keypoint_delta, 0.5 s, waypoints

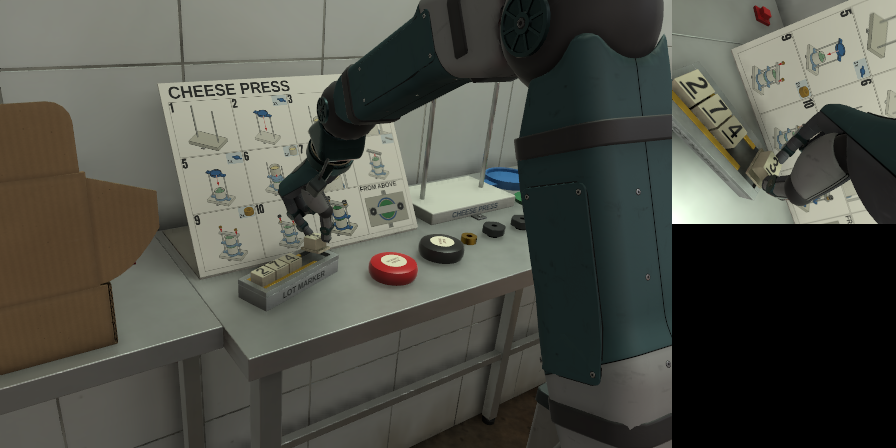R -13 365 796, 29 94 17, -77 12 63, 10, tips 15 29 124, 16 63 125, 7 45 62. Base. Camera 430, 2 40 92, 100 -5 0

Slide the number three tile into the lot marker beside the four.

R501512497489502513505498501t500505499i501494498m500500501 B500500500
